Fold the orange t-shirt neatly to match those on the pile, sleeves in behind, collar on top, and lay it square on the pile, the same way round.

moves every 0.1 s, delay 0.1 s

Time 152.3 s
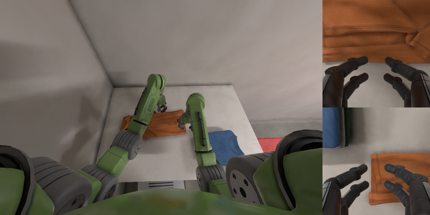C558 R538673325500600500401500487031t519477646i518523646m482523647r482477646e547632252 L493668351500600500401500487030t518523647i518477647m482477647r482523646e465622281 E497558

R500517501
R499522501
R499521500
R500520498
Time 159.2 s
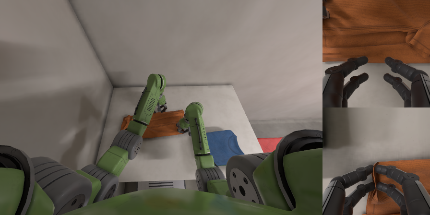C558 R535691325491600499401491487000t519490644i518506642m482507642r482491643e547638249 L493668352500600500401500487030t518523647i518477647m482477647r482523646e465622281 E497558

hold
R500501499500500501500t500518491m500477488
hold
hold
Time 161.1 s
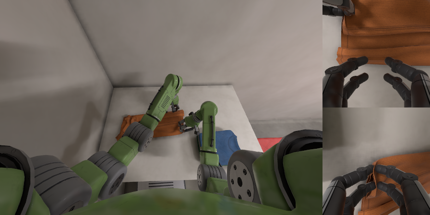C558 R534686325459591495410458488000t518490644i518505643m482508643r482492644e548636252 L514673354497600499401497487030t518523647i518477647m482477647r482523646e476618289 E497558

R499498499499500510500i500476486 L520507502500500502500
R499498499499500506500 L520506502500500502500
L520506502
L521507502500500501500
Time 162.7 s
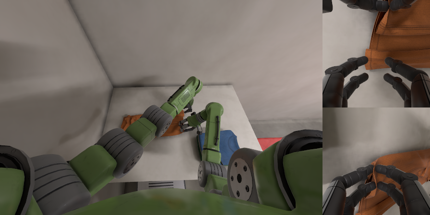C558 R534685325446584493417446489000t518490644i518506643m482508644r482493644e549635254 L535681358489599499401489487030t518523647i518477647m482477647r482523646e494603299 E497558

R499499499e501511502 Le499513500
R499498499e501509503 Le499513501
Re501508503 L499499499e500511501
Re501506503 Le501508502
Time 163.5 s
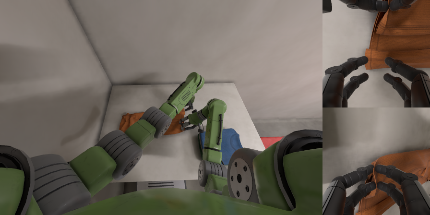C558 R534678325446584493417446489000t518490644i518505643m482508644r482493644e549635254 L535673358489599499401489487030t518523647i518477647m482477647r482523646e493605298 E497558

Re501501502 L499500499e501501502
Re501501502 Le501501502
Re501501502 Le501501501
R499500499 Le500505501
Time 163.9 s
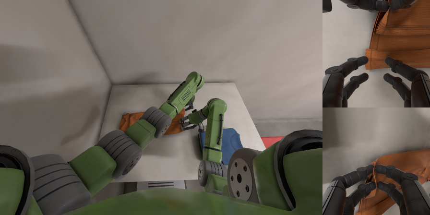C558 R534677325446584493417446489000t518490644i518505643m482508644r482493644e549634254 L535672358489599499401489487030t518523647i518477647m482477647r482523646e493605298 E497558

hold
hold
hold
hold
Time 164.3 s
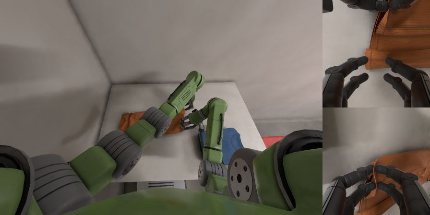C558 R534676325446584493417446489000t518490644i518505643m482508644r482493644e549634254 L535671358489599499401489487030t518523647i518477647m482477647r482523646e493605298 E497558

L501505498
L503510498
L505513498
L505512499
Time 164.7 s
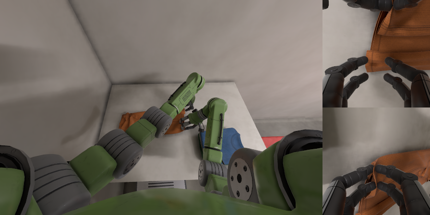C558 R534676325446584493417446489000t518490644i518505643m482508644r482493644e549634255 L536674357489599499401489487030t518523647i518477647m482477647r482523646e494604298 E497558

L502510498
L500508498
L499507498
L499506499500500500500
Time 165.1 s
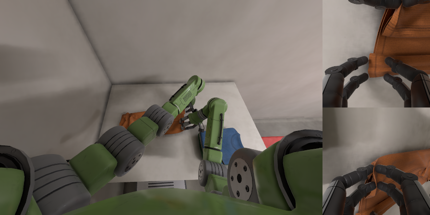C558 R534676325446584493417446489000t518490644i518505643m482508644r482493644e549634254 L537679357489599499401489487030t518523647i518477647m482477647r482523646e496602299 E497558

L499505499
L499505499
L499503499
hold
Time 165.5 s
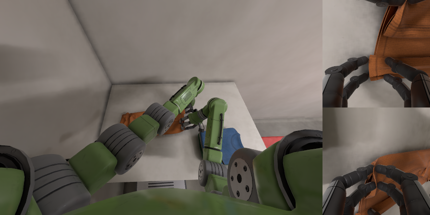C558 R534676325446584493417446489000t518490645i518505643m482508644r482493644e549634255 L537681358489599499401489487030t518523647i518477646m482478646r482523646e496600300 E497558

L498501498
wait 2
L497501498t500497500i500502500m500502500r500498500
L495501498500500501500t500495499i500506499m500506499r500494499
L493501498t500486496i500518494m500518494r500481494
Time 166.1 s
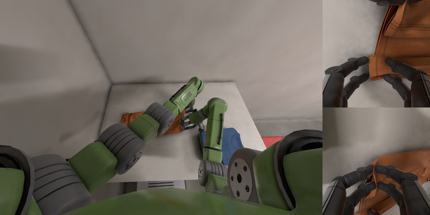C558 R534676325446584493417446489000t518490645i518505643m482508644r482493644e549634255 L537681358489599499401489487029t518523647i518478646m482478646r482523646e496601300 E497558

L493501497t500479491i500530487m500530487r500470487
L494500498t500478490i500530485m500530485r500470485
Rm500474485 L495500498500500501500t500483492r500477488
L496500498i500522489
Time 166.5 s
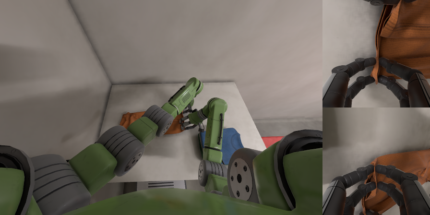C558 R534676325446584493417446489000t518490645i518505643m482508644r482493644e549634255 L535682357488599499402488487002t518510643i518492642m482492642r482508642e495604299 E497558

Lm500523488
Lt500483492i500523488r500477488
Lm500524488
Li500524487m500524487r500476487
Lt500482491
Lm500525486r500475486
hold
Li500525486
hold
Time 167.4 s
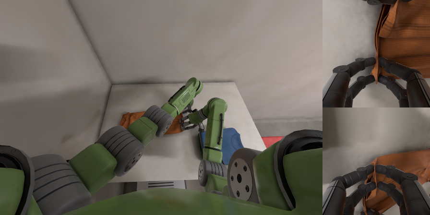C558 R534676325446584493417446489000t518490645i518505643m482508644r482493644e549634255 L534682357488599499402487487002t518510644i518492643m482492643r482508643e495604299 E497558

hold
hold
hold
hold
hold
hold
hold
hold
hold
hold
hold
hold
hold
hold
Rt500520490
hold
hold
Rr500526485
hold
hold
Rm500473485
hold
hold
Ri500475486
hold
Rt500520489
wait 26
L497493499500500498500
R499499499 L494485498500500496500
R496496498501500500500 L491484498501500496500t500481490r500474486
R492492498501500501500 L490486497502500498500
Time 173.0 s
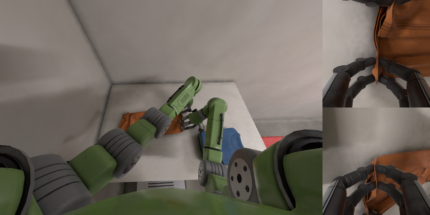C558 R534676324446584493417446489000t518490645i518505643m482508644r482493644e549634254 L533678357491600499401491487001t518510644i518492643m482492643r482508643e491609296 E497558

R489488498502500501500 L489487497502500500500
R488487497502500501500 L488486497502500500500
R487486497502500501500 L486486497502500500500
R485485497502500501500 L484484497503500500500
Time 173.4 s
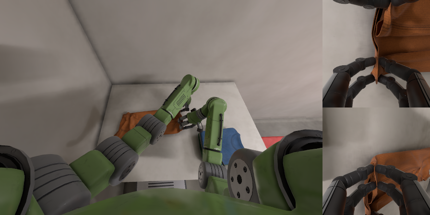C558 R529671324445584496417445488000t518490645i518505643m482508644r482493644e548633252 L529673356492600502401492487001t518510644i518492643m482492643r482508644e487614292 E497558

R483484497503500502500 L483483497503500501500
R483482497503500502500 L482481497503500501500
R482481496503500502500 L481480496503500500500
R481480496503500502500 L480479496503500500500
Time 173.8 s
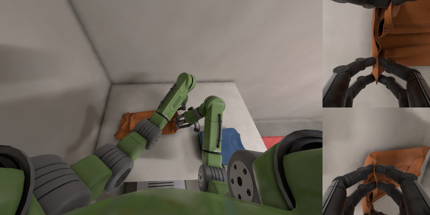C558 R524666323444583498418444486000t518490645i518505643m482508644r482493644e548632250 L523667355492599506401493487001t518510644i518492643m482492644r482508644e483617290 E497558

R479479496503500502500 L479479496503500500500
R478478496503500502500 L478477497503500500500
R478478496503499502500 L476477496503500500500
R477477496503499502500 L475476496503500500500m500526485
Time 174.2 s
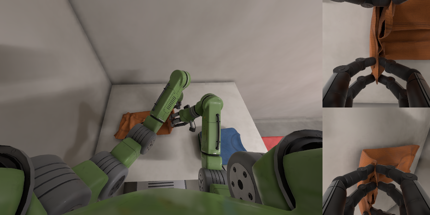C558 R514656322442581502420443483000t518490645i518505643m482508644r482493644e547630248 L513657354493599512401495487001t518510644i518492643m482492644r482508644e477619285 E497558

R476476496503500502500 L475475496502500501500
R475476496503500502500 L475475496502500501500
R475476495503500502500 L474475496503500500500
R475476495503499502500 L473475496
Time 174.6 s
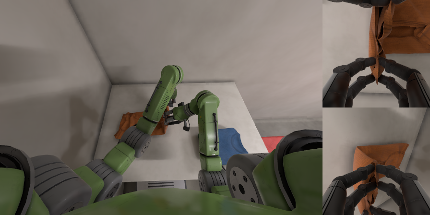C558 R504646321440580506421442480000t518490645i518505643m482508644r482493644e547629248 L503647353493599516401495486001t518510644i518492643m482492644r482508644e471617281 E497558

R474476495502499503500 L472475495502500500500
R474477496 L472477495502500500500
R474480496501500502500e497500510 L472479496
R473482496502500502500 L472481496501500500500
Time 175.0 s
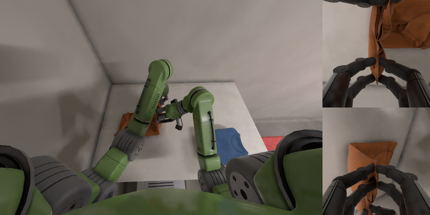C558 R494637319438578507423440478000t518490645i518505643m482508644r482493644e547627251 L492637351494598520401497487001t518510644i518492643m482492644r482508644e466613278 E497558

R473486495501499502500 L472486496
R473491495500499502500 L471491496
R473497495500500502500 L471497495500500500500
R473503495500500502500 L472502495500500499500
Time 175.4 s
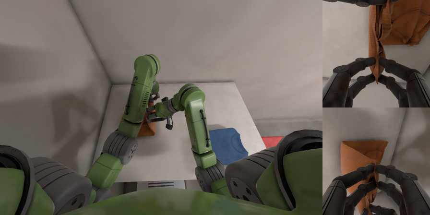C558 R483632318436576508424439477000t518490645i518505643m482508644r482493644e545628254 L480632350495598520401497487001t518510644i518492643m482492644r482508644e460611274 E497558

R474508496500500502500 L472509496499500499500
R474513496499500502500 L472514496
R474517496499499502500 L472518496498501499500
R474519496498499502500 L473519496
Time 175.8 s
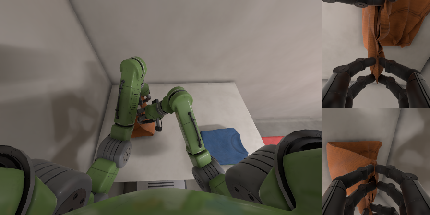C558 R471636316434575507426437478000t518490645i518505643m482508644r482493644e543630255 L468636348496598520401499487001t518510644i518492643m482492644r482508644e455615271 E497558

R475520496498500502500 L473520496498500500500
R475521496498500502500 L474521496498500500500
R476522496497500501500 L475522496497500499500
R477522496497500501500 L475522496497500499500
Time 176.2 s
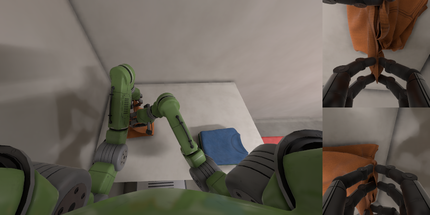C558 R460645315433574503427435480000t518490645i518505643m482508644r482493644e541633256 L457645347498599516401500488001t519509644i518492643m482492644r482508644e451621269 E497558

R478521496497500502500 L475522496497500499500
R478521496497500502500 L477521496497500499500
R479521496497500501500m500473484 L478520496497500499500
R480520496497500501500 L478520497497500499500
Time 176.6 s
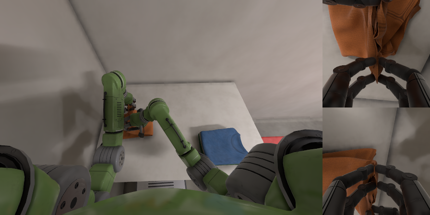C558 R452653314432573500428433482000t518490645i518505643m482508644r482493644e540634257 L448654345500599512401501488001t518509644i518492643m482492644r482508644e449624268 E497558

R481519497497500501500 L479519497497500499500
R482518497497500501500 L480518497497500500500
R483517497497500501500 L481517497497500500500
R484516497497500501500 L483517497498500500500
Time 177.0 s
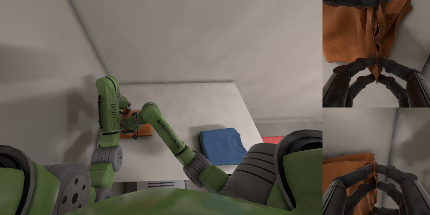C558 R442662312431572496429431486000t518490645i518505643m482508644r482493644e536636260 L438663344501600507401502488001t518509644i518492643m482492644r482508644e446627268 E497558

R485515497497500501500 L484515497498500499500
R486514497497501501500 L485513497498500499500
R487512498498501501500 L487512497498500500500
R489511498498500501500 L488512497498500500500
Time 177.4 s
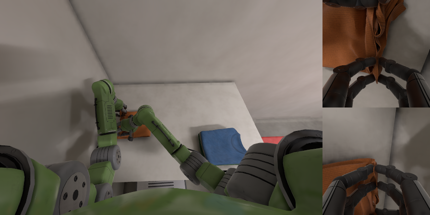C558 R436669311431572493429430489000t518490645i518505643m482508644r482493644e533636262 L432670343503600503401503488001t518509644i518492643m482492644r482508644e444629269 E497558

R491509498 L490510498
R493508498498500501500 L492507499499500500500
R496504498 L495504498
R499501499500500500500
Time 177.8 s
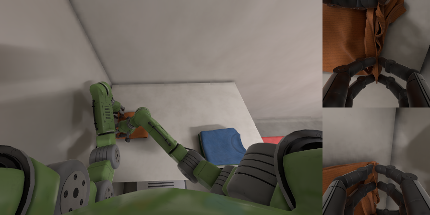C558 R432672311430571491430429491000t518490645i518505643m482508644r482493644e531636263 L428673343503600501401503488001t518509644i518492643m482492644r482508644e443629269 E497558

Le500478497
L501499499500500500500
hold
Le500477498
L502499500
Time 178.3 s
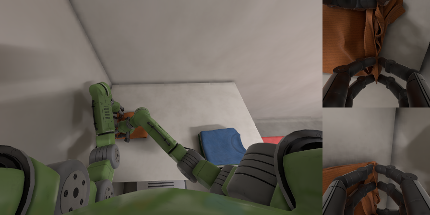C558 R432673311430571491430429491000t518490645i518505643m482508644r482493644e531636263 L427674342503600501401503488001t518509644i518492643m482492644r482508644e443629269 E497558

R501499499 Le500477498
L502499500
hold
Le500477498
hold
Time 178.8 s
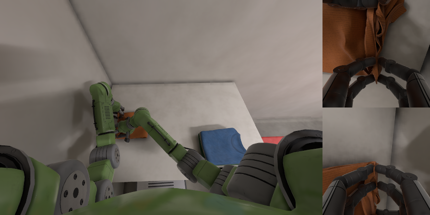C558 R432673311430571491430429491000t518490645i518505643m482508644r482493644e531636263 L427674343503600501401503488001t518509644i518492643m482492644r482508644e443629269 E497558

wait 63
Lr500474485
hold
hold
hold
hold
hold
hold
hold
hold
hold
R499502499501500495500 L499503499
R497504499501500491500t500519490i500478487m500476486r500524486 L497507499t500482491i500525486m500525486r500475486
R496502499501500493500t500516493i500482491m500480490r500520490 L496506499t500483491i500523487m500524487r500477487
R496499499500500496500t500514493i500484492m500482491r500518491 L497502499t500484492i500522488m500523488r500477488
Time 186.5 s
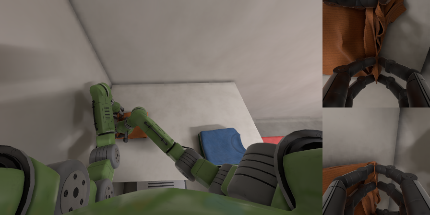C558 R431674311436577492424436490000t518490645i518505643m482508644r482493644e528635265 L426676343503600501401503488001t518509644i518492643m482492644r482508644e443630269 E497558

R497498498500500498500t500510495i500489495m500487494r500513494 L498500498t500489495i500516493m500517493r500484493
R498498499501500498500t500502499i500501500m500498499r500501500 Lt500499499i500502499m500502499r500498499
R499498499t500493501i500511503m500508502r500491502 L499499499t500507502i500491503m500491502r500508502
R498497499500500498500t500495501m500507502r500492503 L498499499t500507502m500491502r500508502
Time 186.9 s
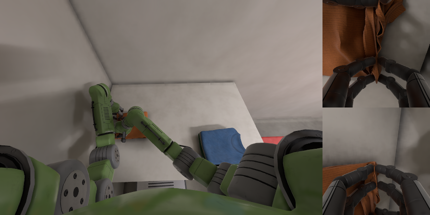C558 R430674311438578492422438490001t518490646i518506644m482509645r482492644e527634266 L426676342503600501401503488003t518511645i518491644m482492644r482509644e442630269 E497558

R497498498t500489501i500515503m500513502r500486502 L498500499t500512502i500486503m500485503r500514503
R497498498500500498500t500497500i500505501m500505501r500495501 L498500499t500504500i500494501m500494501r500506501
R496498498t500495500i500506500m500506500r500494500 L497499499t500504500i500495500m500495500r500505500
R494498499 L496498498500500501500
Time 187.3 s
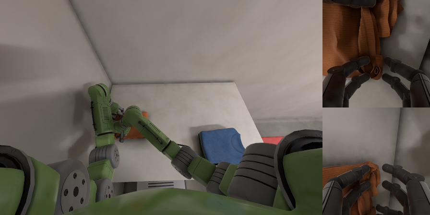C558 R428673310441580492421440490022t518481646i518519647m482519647r482481647e524633267 L424676342503600501401503488024t518520646i518480647m482480646r482520647e442630269 E497558

R493498499i500502500m500502500 L495498498500500502500
R493498498t500498500i500502500m500502500 L495498498t500501500r500501500
R493497498t500499500i500501500 L495498499500500502500i500499500r500501500
R494496498t500498500i500502500m500502500r500498500 L495496499
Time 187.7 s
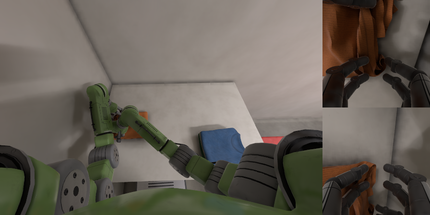C558 R425672310441580492420440490028t518478647i518522646m482522646r482479646e522632268 L421676342501600501401501488027t518522647i518478646m482479646r482521646e442630269 E497558

R498488499500500502500t500499500 L498488499
R503480499500500503500t500498500i500502500m500502500r500498500 L501480499
R506475500500500504500 L504475499
R509476500500500503500r500498500 L505475500
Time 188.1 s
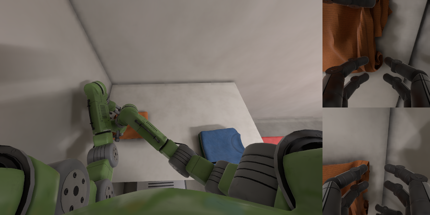C558 R425665310438578492423438490032t518476647i518524647m482524646r482477647e523631267 L421669342501600501401501487028t518522647i518478647m482479646r482522646e442627270 E497558

R517481501500500501500t500499500i500501500m500501500 L509478500
R527487503500500498500t500499500i500501500m500501500 L514482501
R532489503500500496500i500501500m500501500r500499500e507500499 L517483502e505485502
R533489503500500496500t500499500i500502500m500502500r500499500e505502500 L518484501e505483501
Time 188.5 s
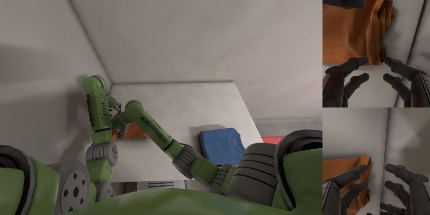C558 R433660311438578492422438490033t518475647i518525647m482525646r482475647e526631266 L425662343500600501401500487028t518522647i518478647m482479646r482522646e442624271 E497558

R532489503501500496500t500499500 L518483501
R531491503501500496500i500501500m500501500 L516485500
R520494502 L510489500
hold
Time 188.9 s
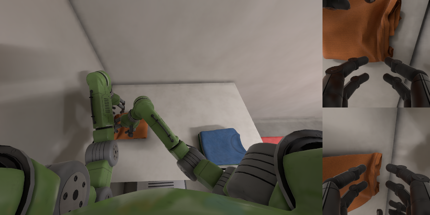C558 R445656313443582493419442489036t518474647i518526647m482526647r482474647e531633265 L432656343500600501401500487028t518522647i518478647m482479646r482522646e444619271 E497558

L501500500
L500500500
hold
hold
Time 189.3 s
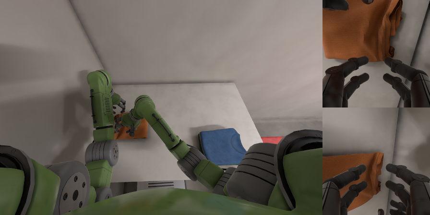C558 R446656313443582493419443489036t518474647i518526647m482526647r482474647e531633265 L432656343501600500401501488028t518522647i518478647m482479646r482522646e444619271 E497558

hold
L501499498
hold
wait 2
R510502499500501496500t500499500r500499500
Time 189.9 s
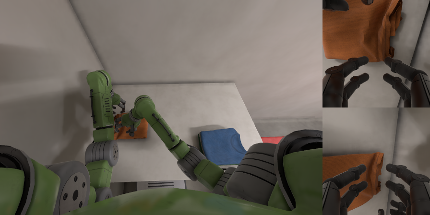C558 R446656313443582493419443489036t518474647i518526647m482526647r482474647e531633265 L432656343501600501401501488028t518522647i518478647m482479646r482522646e444619271 E497558

R520505500501502491500i500501500m500501500
R527507500501503488500
R531508500501503486500t500499500r500499500
R533509501501503485500i500501500m500501500r500499500
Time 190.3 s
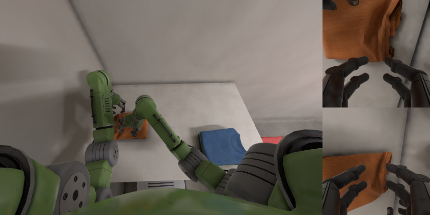C558 R454659313454589495412453492037t518473647i518527647m482527647r482474647e533632263 L432656343501600501401501488028t518522647i518478647m482479646r482522646e444619271 E497558

R533510501501504485500t500499500i500501500m500501500r500499500
R529509501501504486500r500499500
R524508500501503488500
R519511500501501490500
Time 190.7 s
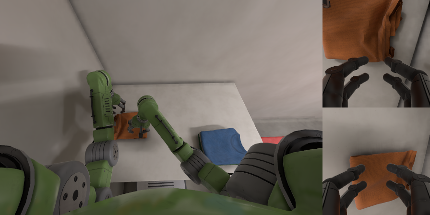C558 R467663314472596499404472496039t518472647i518528647m482528647r482473647e534630262 L432656343501600500401501488028t518522647i518478647m482479646r482522646e444619271 E497558

R515516500500500491500
R513518500500500491500
R512517500501500491500
R507511499
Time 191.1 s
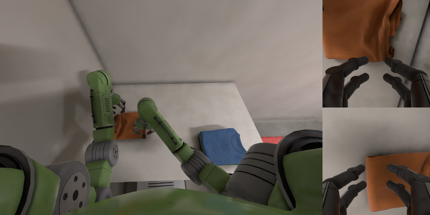C558 R474670314485599499401485496039t518472647i518528647m482528647r482472647e534631261 L432656343501600501401501488028t518522647i518478647m482479646r482522646e444619271 E497558

hold
R501500499500500500500
R501499499
hold
R500500499
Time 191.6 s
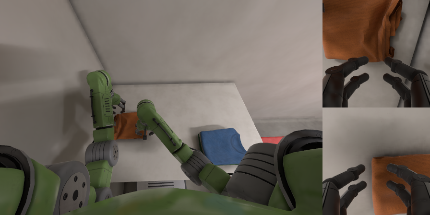C558 R475672314488599500401488496039t518472647i518528647m482528647r482472647e534631261 L432656343501600501401501488028t518522647i518478647m482479646r482522646e444619271 E497558

R500507500
R501514501
R501517501
R501516501
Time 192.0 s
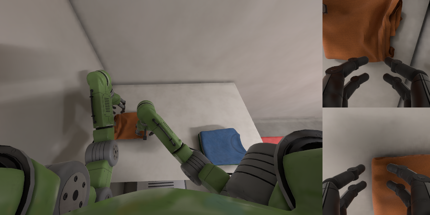C558 R475675315488599499401488496039t518472647i518528647m482528647r482472647e534632261 L432656343501600501401501488028t518522647i518478647m482479646r482522646e444619271 E497558

R500512500
R501508499
R501506499
R501505499
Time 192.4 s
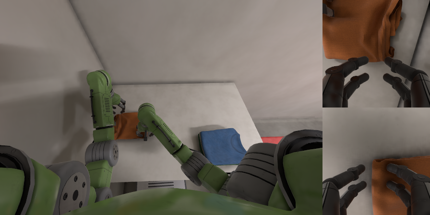C558 R475680315488599500401488496039t518472647i518528647m482528647r482472647e535634261 L432656343501600501401501488028t518522647i518478647m482479646r482522646e444619271 E497558

R500505499
R501505499
R501505499
Ri500501500
